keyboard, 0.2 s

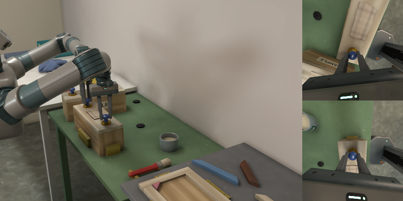R -232 735 1629, 0 100 0, -94 0 -34, 33. L -357 736 1846, 0 100 0, -56 0 -83, 33. Base. Camera 912, -1 37 93, 100 2 0

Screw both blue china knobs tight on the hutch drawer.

R> a1 w1 q5 z11 L> q5 z11
